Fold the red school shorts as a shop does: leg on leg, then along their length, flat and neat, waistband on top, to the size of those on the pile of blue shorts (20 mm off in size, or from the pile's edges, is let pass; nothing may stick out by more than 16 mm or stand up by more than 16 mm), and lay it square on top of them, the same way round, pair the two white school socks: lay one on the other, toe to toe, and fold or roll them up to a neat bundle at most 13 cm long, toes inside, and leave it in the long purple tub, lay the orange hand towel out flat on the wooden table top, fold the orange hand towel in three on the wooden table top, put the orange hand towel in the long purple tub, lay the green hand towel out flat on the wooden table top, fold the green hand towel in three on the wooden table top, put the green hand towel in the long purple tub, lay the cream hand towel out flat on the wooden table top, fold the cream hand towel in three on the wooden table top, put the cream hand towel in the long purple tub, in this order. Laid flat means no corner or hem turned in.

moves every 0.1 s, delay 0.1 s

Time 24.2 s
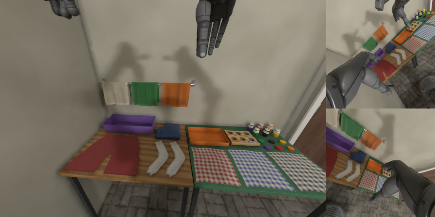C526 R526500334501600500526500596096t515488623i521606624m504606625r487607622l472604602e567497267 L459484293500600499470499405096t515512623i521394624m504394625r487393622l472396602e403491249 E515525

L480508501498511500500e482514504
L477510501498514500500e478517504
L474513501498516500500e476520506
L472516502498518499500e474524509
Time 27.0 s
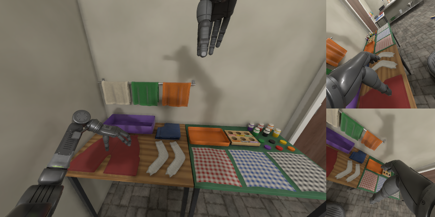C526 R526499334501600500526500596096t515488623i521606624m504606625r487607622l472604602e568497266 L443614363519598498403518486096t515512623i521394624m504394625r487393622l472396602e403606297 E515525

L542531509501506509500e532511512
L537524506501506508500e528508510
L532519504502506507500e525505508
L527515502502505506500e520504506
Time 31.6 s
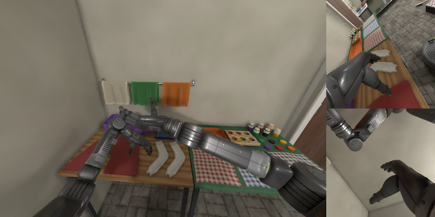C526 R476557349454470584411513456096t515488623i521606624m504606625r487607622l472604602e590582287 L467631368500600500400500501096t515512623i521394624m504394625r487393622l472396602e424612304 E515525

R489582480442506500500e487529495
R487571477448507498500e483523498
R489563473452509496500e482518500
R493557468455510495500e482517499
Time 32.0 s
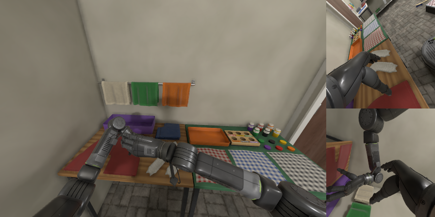C526 R473590343461534585408482465096t515488623i521606624m504606625r487607622l472604602e585592286 L467631368500600500400500501096t515512623i521394624m504394625r487393622l472396602e424612304 E515525

R496550464458511495500
R498544463462511494500
R500538463466511493500
R501531464470510493500
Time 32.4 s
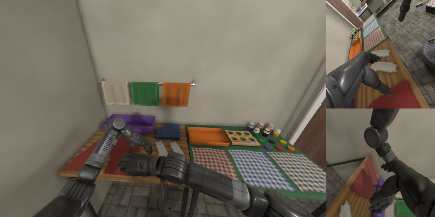C526 R471616326478584550403476497096t515488623i521606624m504606625r487607622l472604602e577600284 L467631368500600500400500501096t515512623i521394624m504394625r487393622l472396602e424612304 E515525

R502525466474510493500
R502520468477509493500e487512497
R503516472481508494500e488512496
R503512475484507494500e490509497
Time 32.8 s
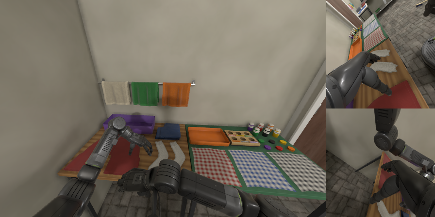C526 R472626313490597522402487515096t515488623i521606624m504606625r487607622l472604602e573603283 L467631368500600500400500501096t515512623i521394624m504394625r487393622l472396602e424612304 E515525

R503508480488506495500e492505498
R503506485491504496500e494504498
R502504489493503497500
hold
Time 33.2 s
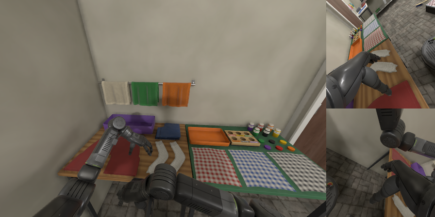C526 R473631304499600503403498525096t515488623i521606624m504606625r487607622l472604602e570607282 L467631368500600500400500501096t515512623i521394624m504394625r487393622l472396602e424612304 E515525

R501500497
hold
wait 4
R501498498
hold
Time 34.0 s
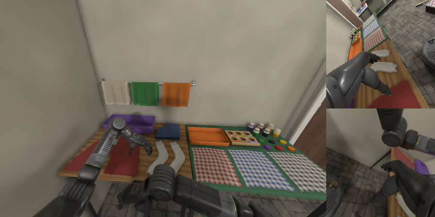C526 R474631302500600500404500527096t515488623i521606624m504606625r487607622l472604602e570607282 L467631368500600500400500501096t515512623i521394624m504394625r487393622l472396602e424612304 E515525

hold
hold
B502502500
B506509500
B511518500
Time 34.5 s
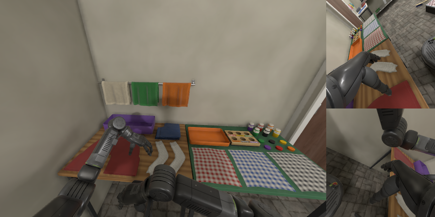C526 R474631303500600500404500527096t515488623i521606624m504606625r487607622l472604602e569607283 L467631368500600500400500501096t515512623i521394624m504394625r487393622l472396602e423612305 E515525

B517527500
B522535500
B527542500
B531548501
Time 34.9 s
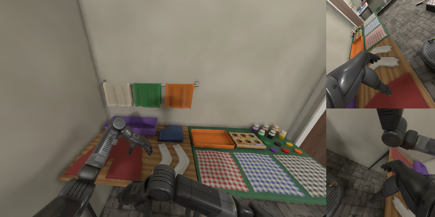C526 R473631303500600500404500527096t515488623i521606624m504606625r487607622l472604602e569607283 L466631369500600500400500501096t515512623i521394624m504394625r487393622l472396602e423612305 E515525

B534552501
B536555500
B537558500
B537559500
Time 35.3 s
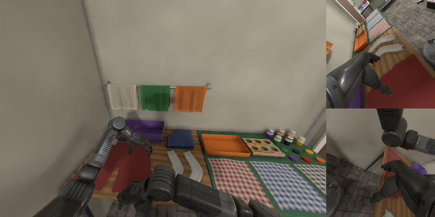C526 R473631302500600500404500527096t515488623i521606624m504606625r487607622l472604602e569607282 L466631368500600500400500501096t515512623i521394624m504394625r487393622l472396602e424612305 E515525

B537558501
B536556500
B533551500
B530546500
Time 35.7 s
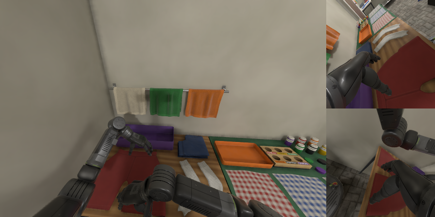C526 R474631302500600500404500527096t515488623i521606624m504606625r487607622l472604602e569607283 L467631368501600500400501501096t515512623i521394624m504394625r487393622l472396602e423612306 E515525

B527541501
B521533500
B516525500
B511516500
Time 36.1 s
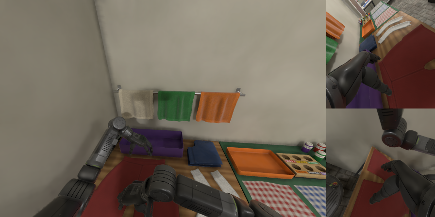C526 R474631301500600500404500527096t515488623i521606624m504606625r487607622l472604602e570607282 L467631367501600500400501501096t515512623i521394624m504394625r487393622l472396602e425612304 E515525

B505508500
R502498498
hold
hold
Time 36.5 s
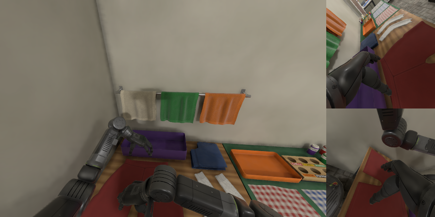C526 R474631302500600500404500527096t515488623i521606624m504606625r487607622l472604602e571607281 L467631367500600500400500501096t515512623i521394624m504394625r487393622l472396602e425612304 E515525

hold
hold
hold
hold
